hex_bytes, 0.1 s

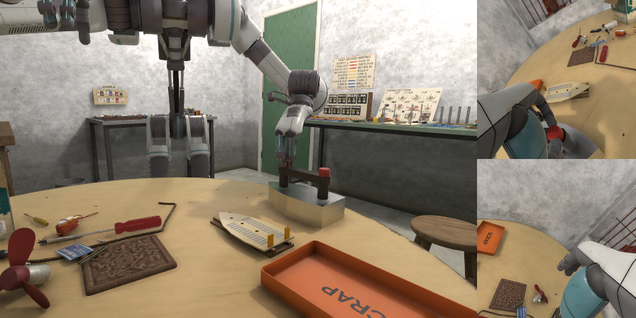R -309 -132 563, 0 100 0, 25 0 -97, 119, tips 21 -14 152, 30 130 154, 6 130 155. L 131 177 746, -1 100 2, 34 -1 94, 9, tips 24 -37 133, 27 -78 135, 9 -55 80. Base. Camera 291, 0 21 98, 100 0 0

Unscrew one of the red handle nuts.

8008008008008008000008008008008008008008008008007FC80D7FE811803575FFF800800800800800800800800800800800800
